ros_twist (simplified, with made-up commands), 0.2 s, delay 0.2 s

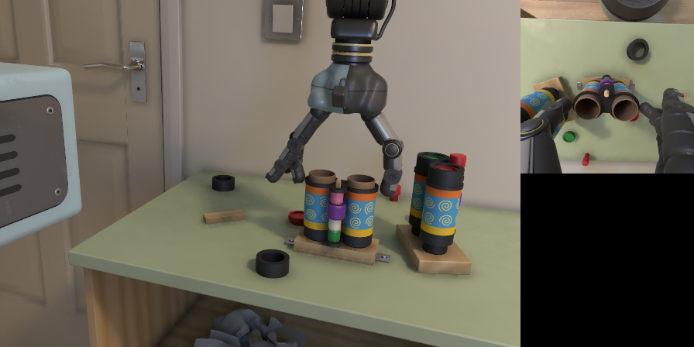R 713 -108 909, -1 0 -100, -10 99 0, 119, tips 0 -74 176, 30 102 174, 0 68 178, -30 99 174. Camera -14 -318 1144, 86 42 -30, 44 -90 3

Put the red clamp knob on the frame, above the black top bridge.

twist: {linear: {x: 0.000, y: 0.000, z: 0.072}, angular: {x: 0.00, y: 0.00, z: 0.00}}
gripper: {position: 0.119}
thumb: {thumb_x: 0.000, thumb_y: 0.000, thumb_z: 0.000}
index: {index_x: 0.000, index_y: 0.035, index_z: -0.031}
middle: {middle_x: 0.000, middle_y: -0.047, middle_z: 0.000}
ring: {ring_x: 0.000, ring_y: 0.059, ring_z: -0.044}
